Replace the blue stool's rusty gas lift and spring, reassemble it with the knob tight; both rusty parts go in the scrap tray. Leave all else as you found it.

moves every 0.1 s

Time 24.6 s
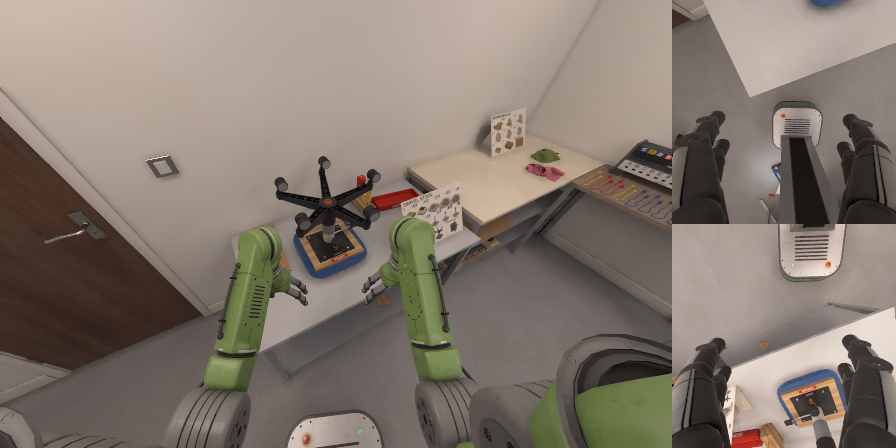C546 R538652327500600500400500490126t518426647i518574647m482574647r482426647e545617255 L456659326500600500600500510126t518574647i518426647m482426647r482574647e449617251

R500499499 L500499499
Rt500498499i500503499m500503499r500497499
Rt500490495i500510495m500510495r500490495
Rt500481488i500520489m500520489r500480489
Rt500477483i500524484m500524484r500476484
Rt500483485i500519486m500519486r500481486
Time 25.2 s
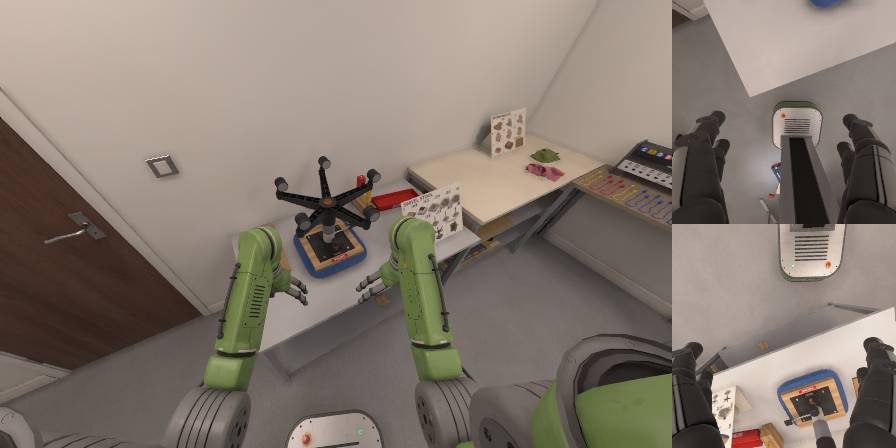C546 R538652327500600500400500490126t518404632i518595635m482595635r482405635e545617255 L456659326500600500600500510126t518574647i518426647m482426647r482574647e449617252

hold
Rt500497497
hold
Rt500501501i500499500m500499500r500501500 L500500499t500499500i500501500m500501500r500499500
Rt500505505i500494504m500494504r500506504 L496505499500499502500t500494500i500506500m500506500r500494500
Rt500505504i500494503m500494503r500506503 L489513499501497505500t500488500i500512500m500512500r500488500
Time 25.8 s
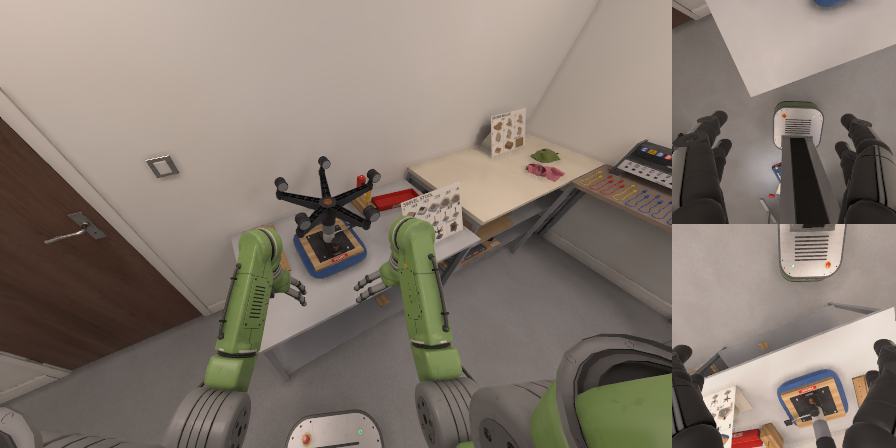C546 R538652327500600500400500490126t518402630i518597632m482597632r482403632e545617255 L455661326498600500599502511123t518570647i518430647m482430647r482570647e449618252

Rt500504503i500494503m500494503r500506503 L480522499501495510500t500489500i500511500m500511500r500489500
Rt500503502i500499501m500499501r500501501 L471531500502493515500t500491500i500511500m500511500r500489500
R497497504503503500500t500512507i500485508m500485508r500515508 L464536500504492519500t500494500i500510500m500510500r500490500
R494492512506507501500t500502502i500499501m500499501r500501501 L457538500506492522500t500495500i500504500m500504500r500496500
R489485524510514502500t500506504i500489506m500489506r500511506 L453537502510493524500t500495500i500504500m500504500r500496500
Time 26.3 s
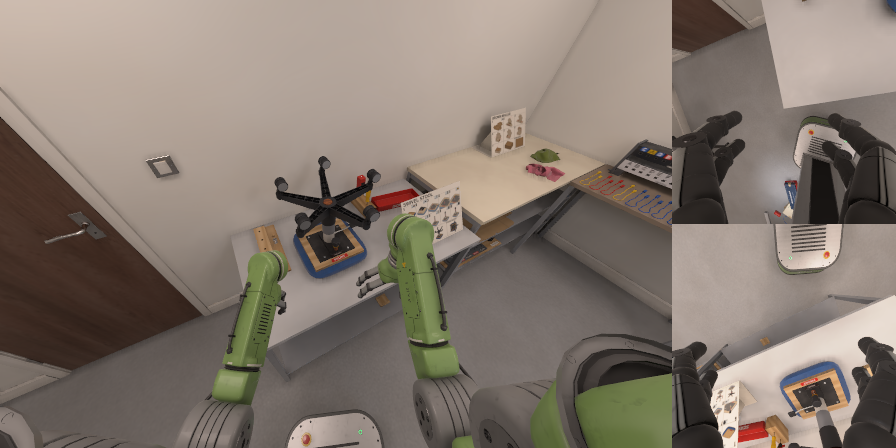C546 R537650331499600506400499497126t518410636i518588638m482588638r482412638e545619256 L436678326468595504592531525095t518556647i518445647m482445647r482555647e449626248

R484480535513520504500t500497499i500506497m500506497r500494497e495508522 L450534504513493526500t500498501i500511501m500511501r500489501e499516489
R480478543513523506500t500498499i500505497m500505497 L450527507517495527500t500478500i500540495m500540495r500460495
R479480546512524507500i500506496m500506496r500494496 L453519511520498527500t500499499i500499499m500499499r500501499
R479482546509524507500e491492532 L461509516523502525500e498523481
R479483546506523508500e495487515 L470501521526506523500t500510499e498522482
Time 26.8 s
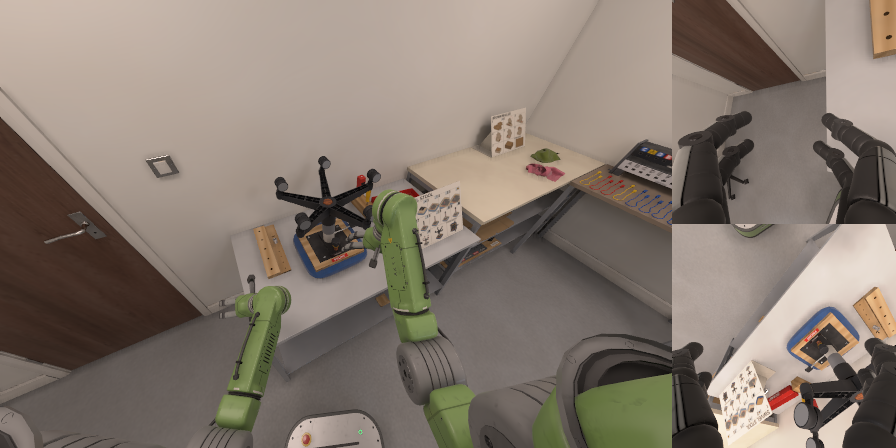C546 R526640354496597525408487537126t518408635i518592635m482592635r482408635e541620272 L411688333430565529570556544083t518551647i518452647m482452647r482548647e448636240

R479484545503522508500 L481494526527510519500
R479484544500521507500 L492489529527514515500i500497500m500497500r500503500
R480484543499520506500 L503484533527518511500
R481485541497519505500 L514483535526521507500
R482483538496519505500 L525482536524524503500
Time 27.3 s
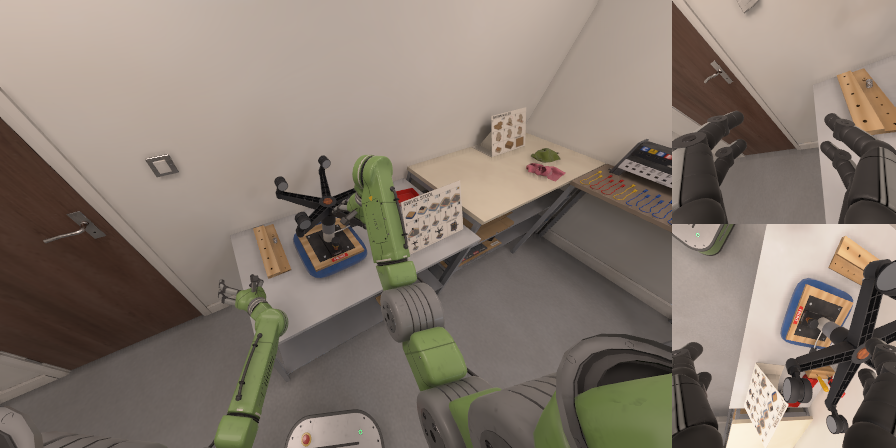C546 R515632377495597524430480569126t518408635i518592635m482592635r482408635e535608293 L412679352434527570573548549090t518553647i518447646m482447646r482553646e448642233

R484481535495519504500 L534483535522527500500
R486480530494518503500 L541484533518529496500
R487479525492518502500 L547486531514531494500
R489479518492517501500e489466533 L548489527508531493500e500504502
R491480512492515500500 L545494522503529492500
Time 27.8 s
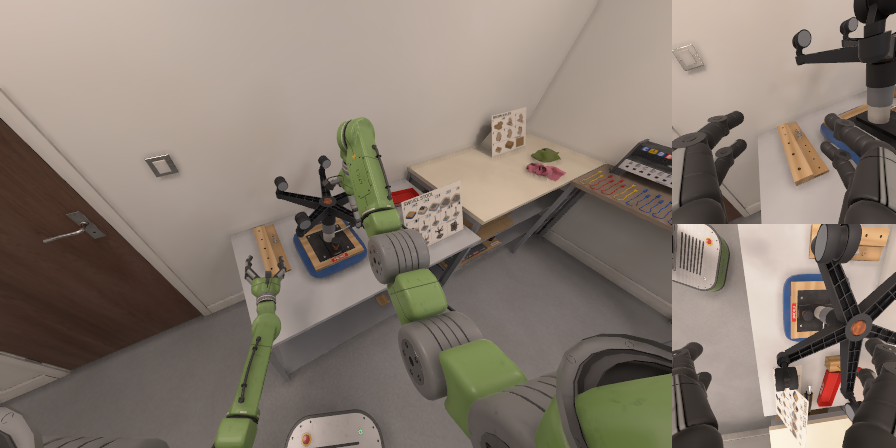C546 R508621391498599511457489590126t518408635i518592635m482592635r482408635e528589313 L435673369480510597594531516090t518553647i518447647m482447647r482553647e448645232

R493481507492513500500 L542495519499527491500
R496480502492512499500 L540497518495527490500
R498482499493511499500 L537499516490527491500e497493525
R499489497 L526502513485524492500e496491528
R501496497499502500500 L511503510480518494500
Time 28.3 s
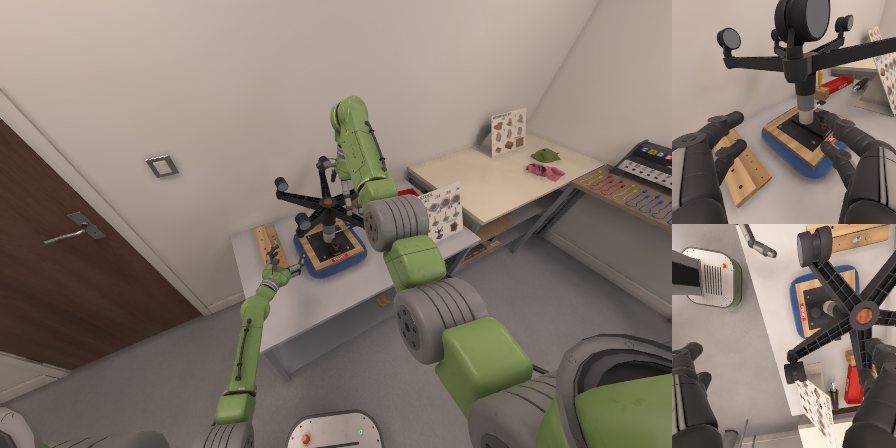C546 R506615392500600500473500596126t518408635i518592635m482592635r482408635e525574320 L454675377525526593595513471090t518553647i518447647m482447647r482553647e447645241

L494502508478512497500
L480500506477506500500
L468496505477500502500
L462493503478496503500
L466492500484495503500
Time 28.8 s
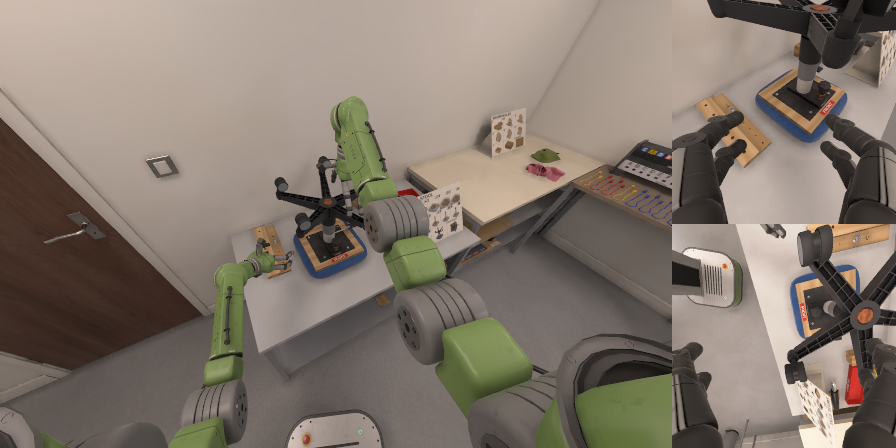C546 R506615392500600499473500596126t518408635i518592635m482592635r482408635e526574320 L440675380529559576593500464090t518553647i518447647m482447647r482553647e442637256

L476493499490496503500
L489496499495498502500
L497497499498499501500
hold
hold
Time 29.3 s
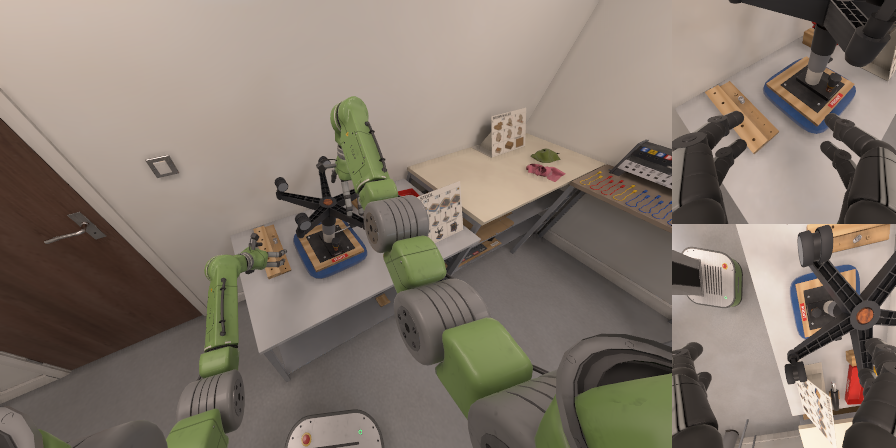C546 R506615392500600500473500596126t518408635i518592635m482592635r482408635e526574320 L435674379525565572594500467090t518553647i518447647m482447647r482553647e440635259

hold
hold
R501499497 L501499499
R501498496 L502498498
hold
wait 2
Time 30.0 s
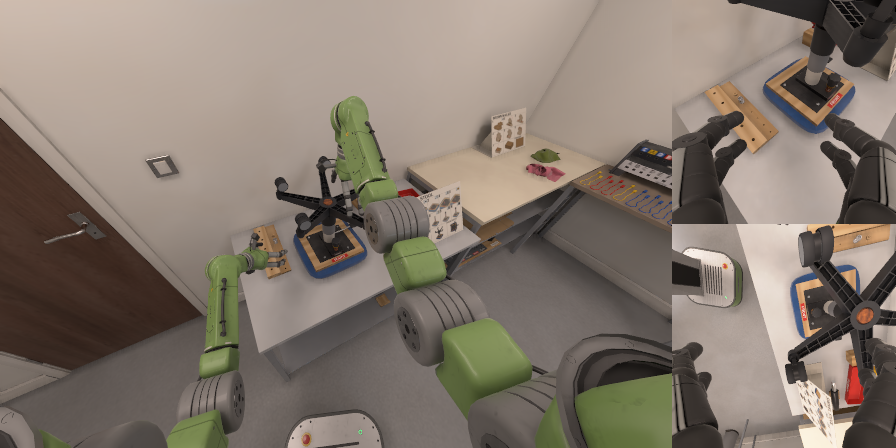C546 R506615391500600500473500596126t518408635i518592635m482592635r482408635e526574320 L436673379525565572594500467090t518553647i518447647m482447647r482553647e441635259

hold
B502499501
B508497505
B517494511
R502501501 B526490516
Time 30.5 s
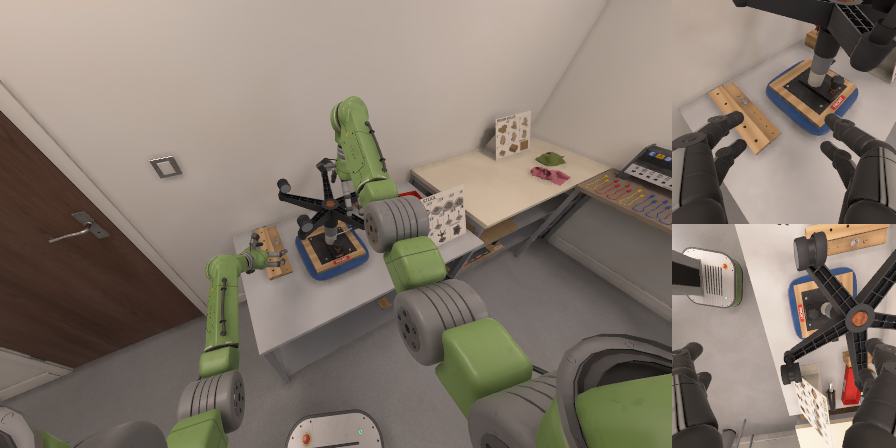C546 R506614392500600500473500596126t518408635i518592635m482592635r482408635e526574322 L436673380525564572594500467090t518553647i518447647m482447647r482553647e441635262

B535487521
B541485525
R502501502500500500500 B546483528
R501500499 B548482529
B548482529
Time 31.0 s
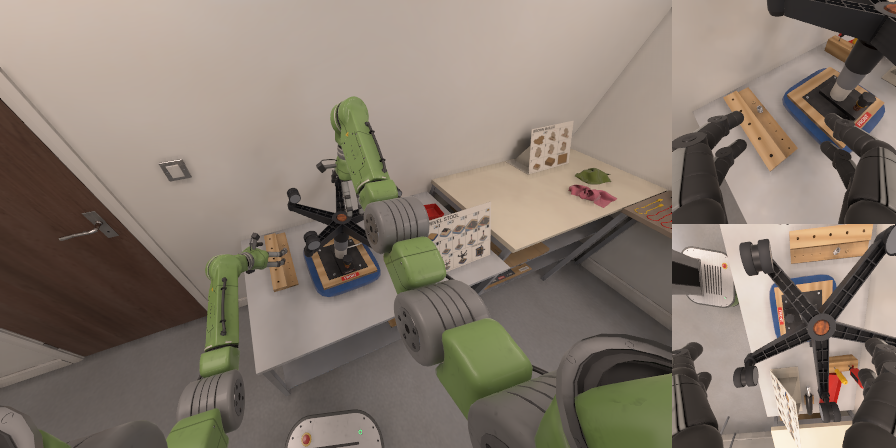C546 R506615391500600500473500596126t518408635i518592635m482592635r482408635e526574316 L435674379525565572594500467090t518553647i518447647m482447647r482553647e440635257

L500498497 B545484528
B541485526
B535487522
B528490517
B519493512
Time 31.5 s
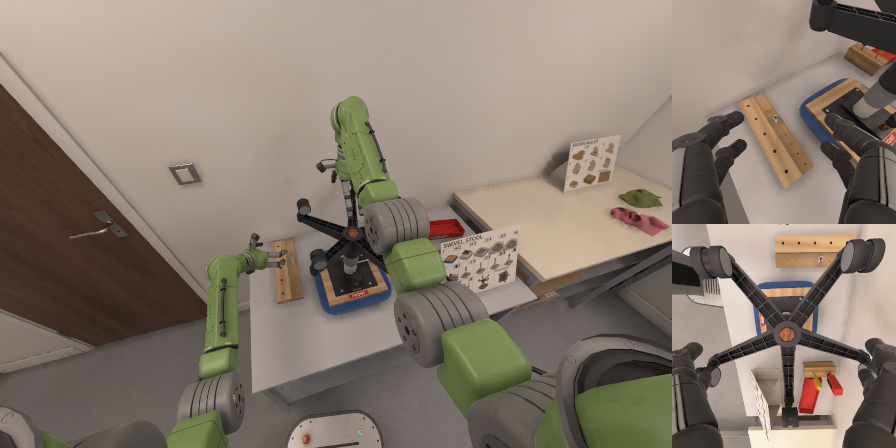C546 R506615391500600499473501596126t518408635i518592635m482592635r482408635e526574317 L436674378525565572594500467090t518553647i518447647m482447647r482553647e440635257

B509496506
hold
hold
hold
hold
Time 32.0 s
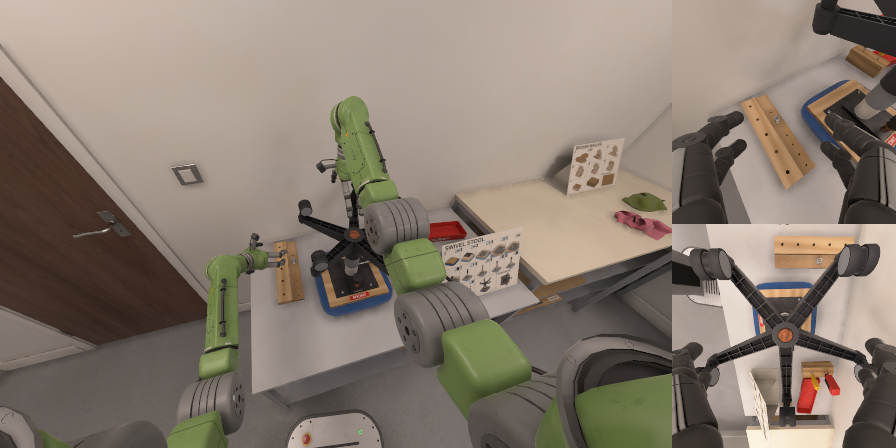C546 R506614392500600500473500596126t518408635i518592635m482592635r482408635e526575321 L436673380525564572594500467090t518553647i518447647m482447647r482553647e441635260

hold
hold
hold
hold
hold
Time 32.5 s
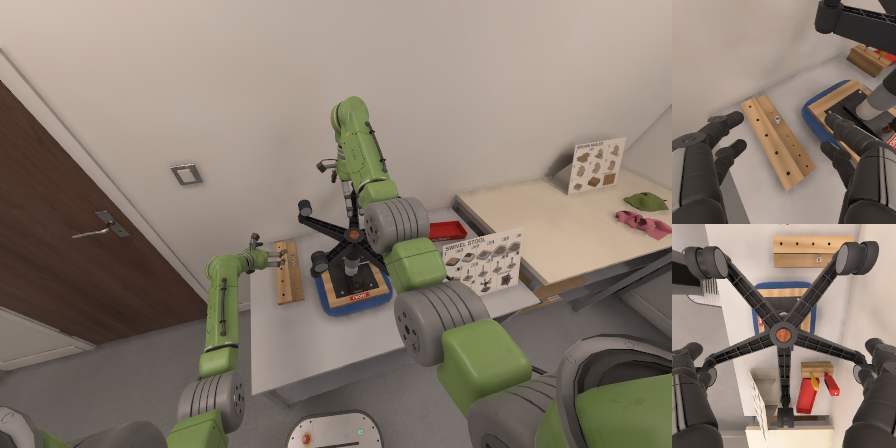C546 R506615391500600500473500596126t518408635i518592635m482592635r482408635e526574319 L436674379525565572594500467090t518553647i518447647m482447647r482553647e441635259

hold
R501500497
R501504499e500504502 L500504500e499504503
R501511499e500510502 L501511500e499511503
R501517499e500517501 L501518500e500518502
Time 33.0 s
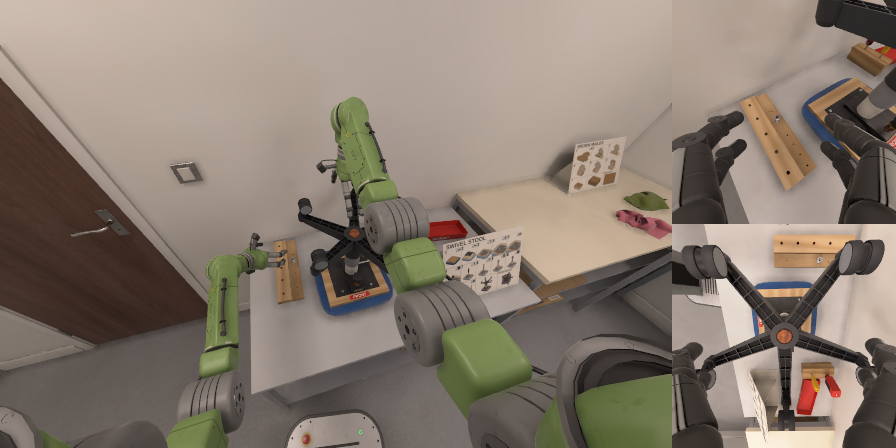C546 R506615391500600500473500596126t518408635i518592635m482592635r482408635e526574320 L436674379525565572594500467090t518553647i518447647m482447647r482553647e441634260

R501522498e500522501 L501522499e500521502
R501526498e500526501 L500527498e500522502
R501524497e500525501 L500524498e500522502
R501522497e500523501 L501522499e500522502
R501521498e500521501 L501520499e500522502
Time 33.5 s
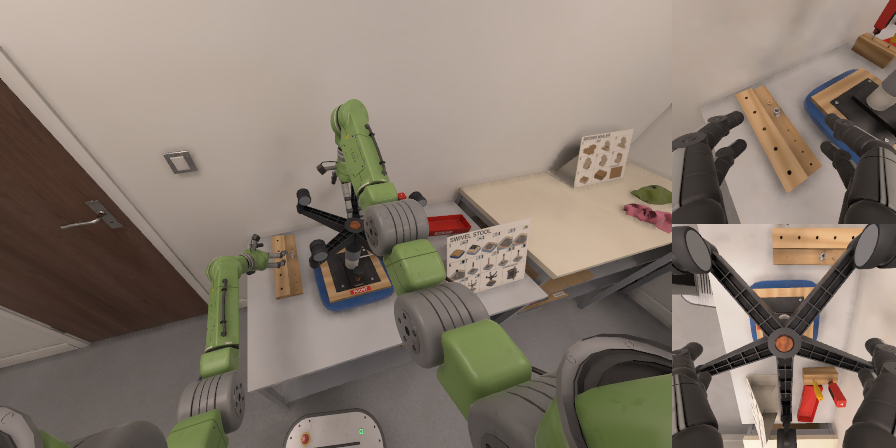C546 R507616391500600500473500596126t518408635i518592635m482592635r482408635e526576319 L436675379525564572594500467090t518553647i518447647m482447647r482553647e441635259

R501521498e500521502 L501521499e500522502
R501521498e500522502 L500521499e499522502
R501522498e500523501 L500522499e499522502
R501522498e500522501 L500522499e499522502
R501520498e500520501 L501520499e500522502
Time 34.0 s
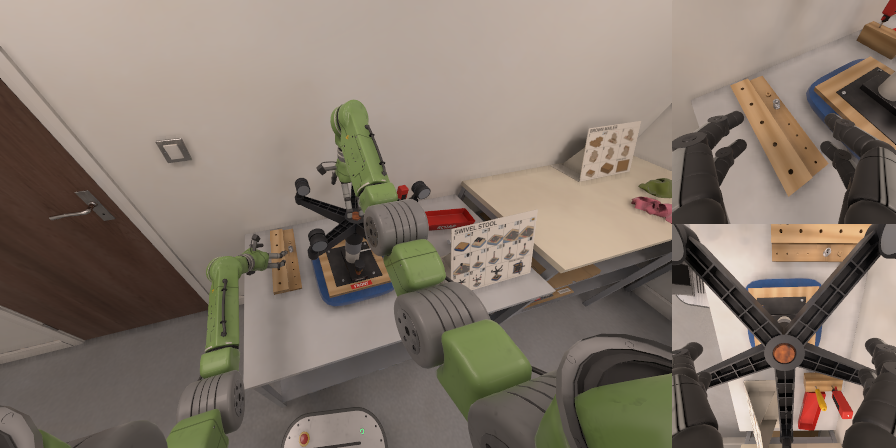C546 R506617391500600500473500596126t518408635i518592635m482592635r482408635e526575320 L436675379525565572594500467090t518553647i518447647m482447647r482553647e441634259

R501519498e500520501 L501520499e500522502
R501519498e500520502 L501519499e500521502
R501516498e500517502 L500516499e499520502
R501509498e500511502 L500509499e499514502
Re500505501
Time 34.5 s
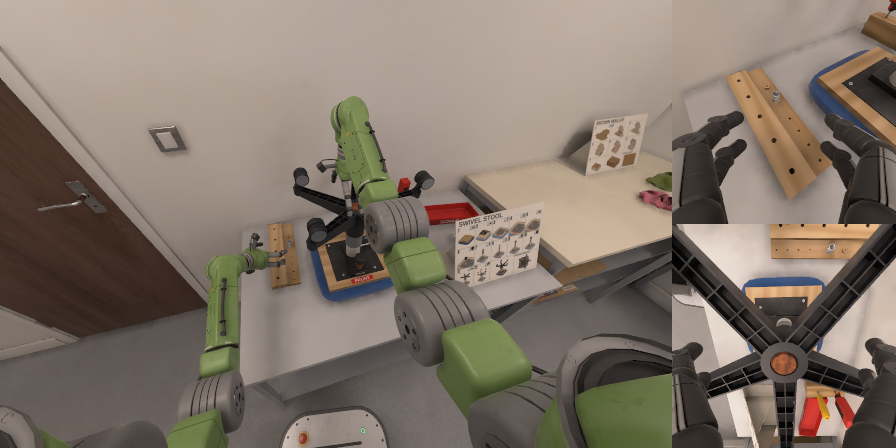C546 R507615391500600500473500596126t518408635i518592635m482592635r482408635e526574320 L436674379525565572594500467090t518553647i518447647m482447647r482553647e441635259

L501499499
hold
hold
hold
R503508499
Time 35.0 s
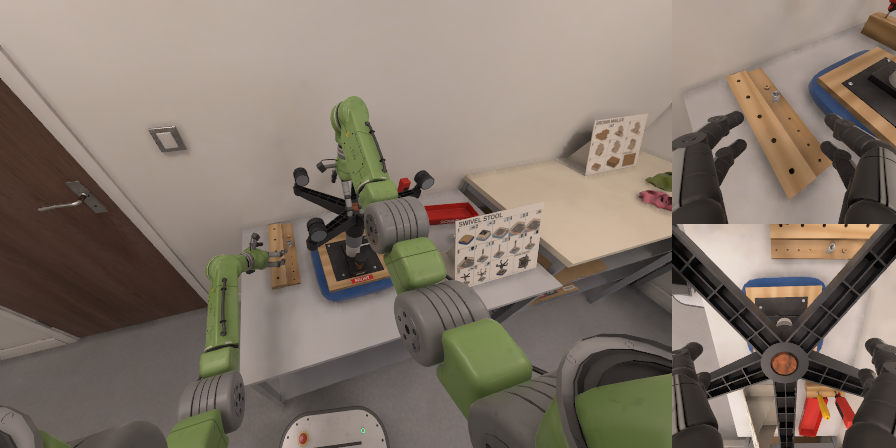C546 R507615392500600500473500596126t518408635i518592635m482592635r482408635e526575320 L436674379525564572594500467090t518553647i518447647m482447647r482553647e441635260

R506517499
R506524499
R504526499
R502527498
R501525498
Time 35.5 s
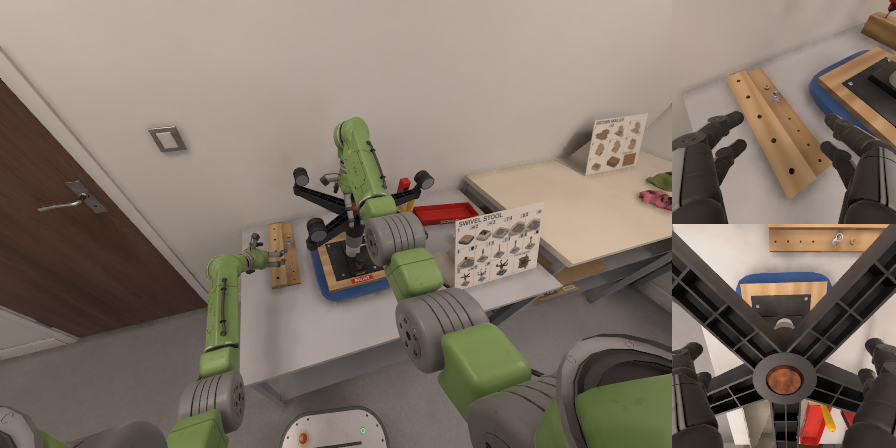C546 R508628392500600500473500596126t518408635i518592635m482592635r482408635e527584319 L436674379525565572594500467090t518553647i518447647m482447647r482553647e441635259

R500520498
R500513498
R501506497
R501501498
hold
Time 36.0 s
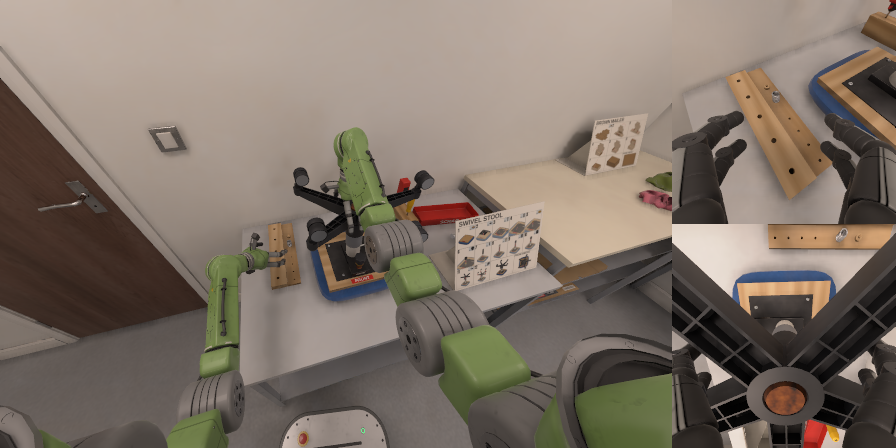C546 R508633392500600500473500596126t518408635i518592635m482592635r482408635e527589319 L436674379525564572594500467090t518553647i518447647m482447647r482553647e441635259

hold
Rt500503502i500497502m500497502r500503502
Rt500505504i500495504m500495504r500505504
Rt500505504i500495504m500495504r500505504
Rt500504504i500495504m500495504r500505504
Rt500504503i500494504m500494504r500506504
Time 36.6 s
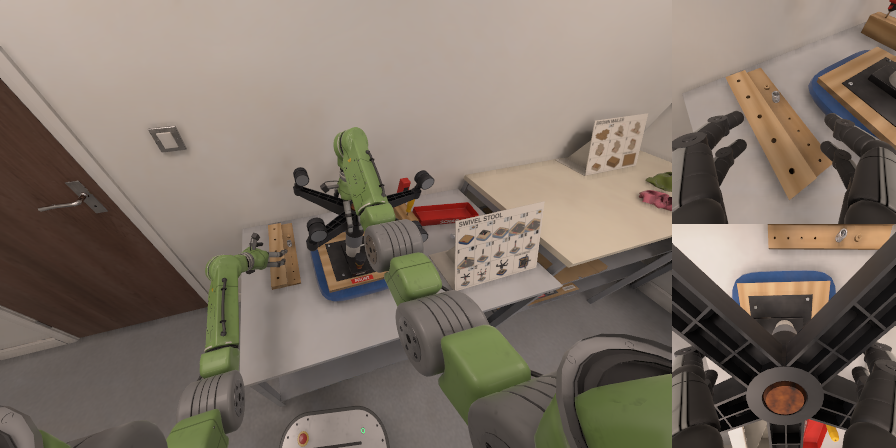C546 R508633392500600500473500596126t518414640i518586639m482586639r482414639e527589319 L436674379525564572594500467090t518553647i518447647m482447647r482553647e441635259

Rt500505504i500494504m500494504r500506504
Rt500506503i500494503m500494503r500506503
Rt500505503i500495503m500495503r500505503
Rt500504502i500495503m500495503r500505503
Rt500498498i500501499
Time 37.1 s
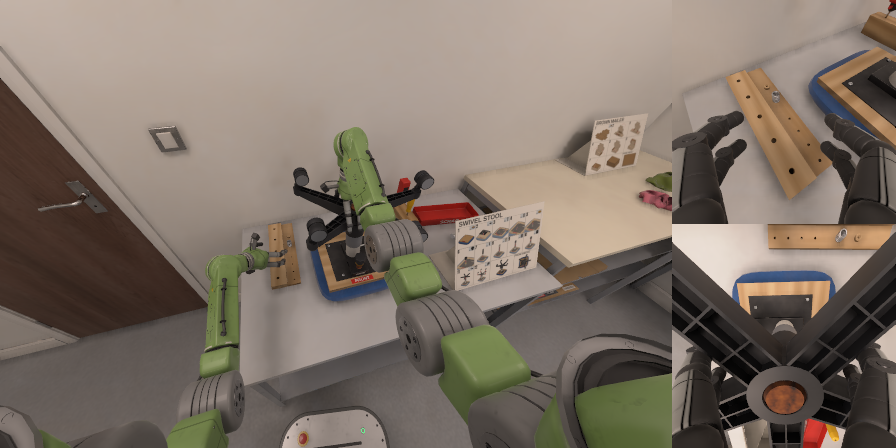C546 R508633392500600500473500596126t518421644i518580643m482578644r482422644e527589319 L436674379525564572594500467090t518553647i518447647m482447647r482553647e441635260

Rt500498498m500496502r500504502
Ri500502499m500495502r500505502
hold
Ri500502499m500497501r500503501
Rm500494500r500506500
hold
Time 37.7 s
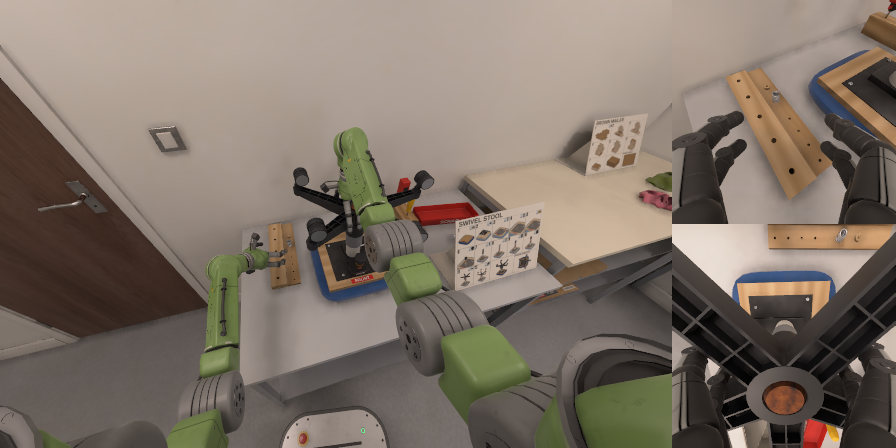C546 R508633392500600500473500596126t518418642i518583642m482571647r482429647e527589319 L436674379525564572594500467090t518553647i518447647m482447647r482553647e441635259

Rm500495500r500505500
Rm500495500r500505500
Rm500495500r500505500
Rm500495500r500505500
Rm500495500r500505500
Rm500495500r500505500
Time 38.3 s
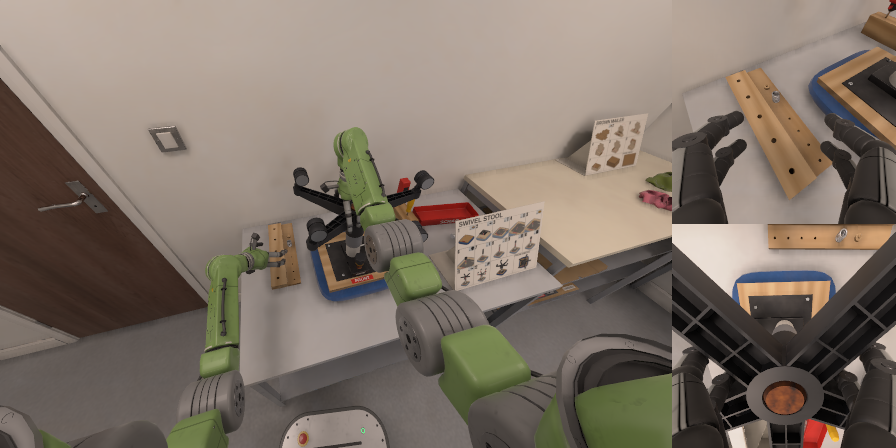C546 R508633392500600500473500596126t518418642i518583641m482560647r482440647e527589319 L436674379525564572594500467090t518553647i518447647m482447647r482553647e441635259

Rm500495500r500505500
Rm500495500r500505500
Rm500495500r500505500
Rm500495500r500505500
Rm500495500r500505500
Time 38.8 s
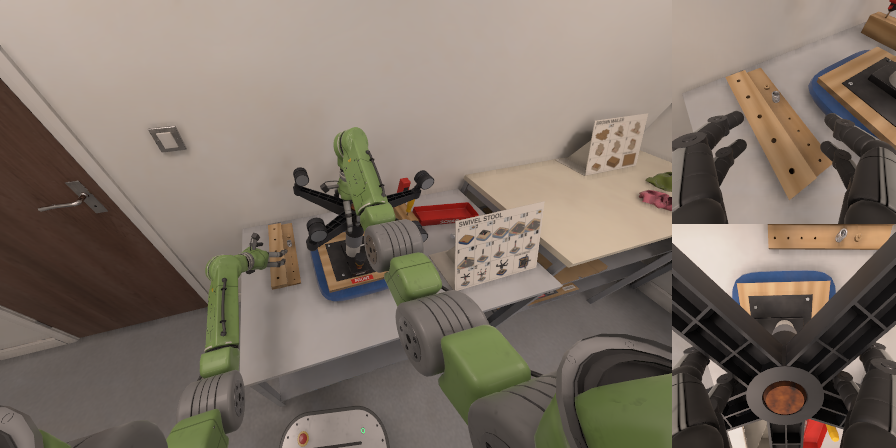C546 R508633392500600500473500596126t518418642i518583641m482553647r482447647e527589319 L436674379525564572594500467090t518553647i518447647m482447647r482553647e441635259

Rm500495500r500505500
Rm500495500r500505500
Rm500495500r500505500
Rm500495500r500505500
Rm500495500r500505500
Rm500495500r500505500
Rm500495500r500505500
Rm500499500r500501500
Rt500535508i500469509m500469495r500531495
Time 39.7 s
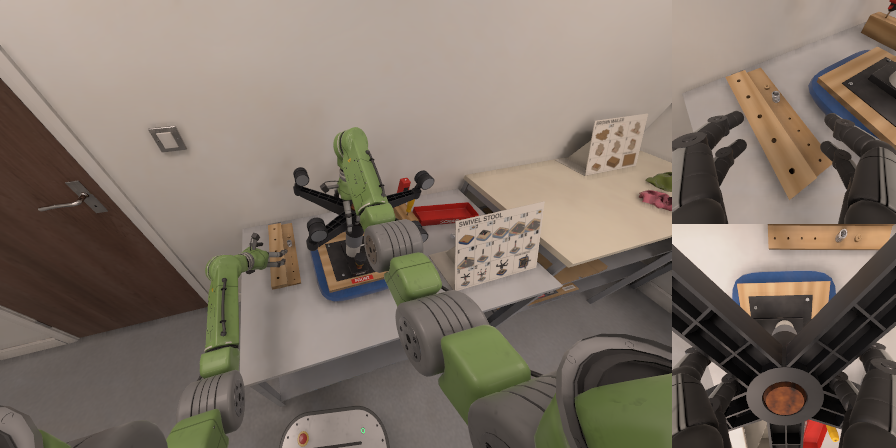C546 R508633392500600500473500596126t518418642i518583641m482547646r482454646e527589319 L436674379525564572594500467090t518553647i518447647m482447647r482553647e441635260

Rt500558505i500434506m500442478r500558478
Rt500571494i500412490m500427456r500572456
Rt501561493i500416489m500425453r500570455
hold
Ri500419489m500427457r500568457
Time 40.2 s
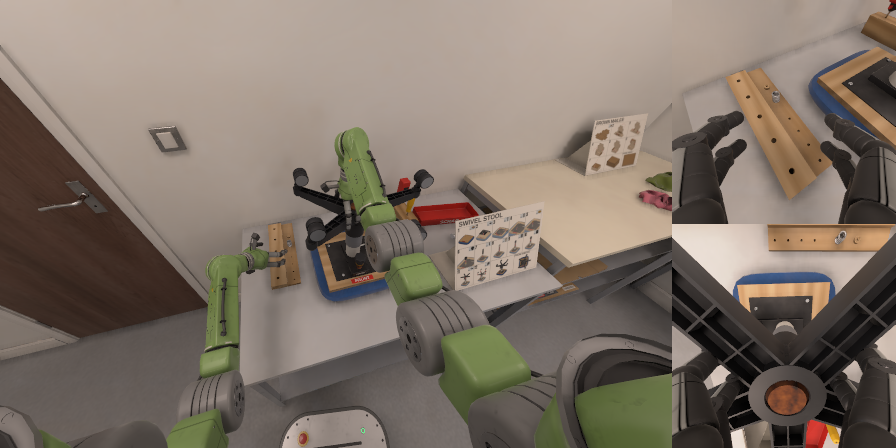C546 R508633392499600499473500596118t517436646i518570644m482546646r482460646e527589319 L436674380525564572594500467090t518553647i518447647m482447647r482553647e441635260

Rm500427458r500567459
hold
R501499498
hold
R501498498
R501494498
R501489498
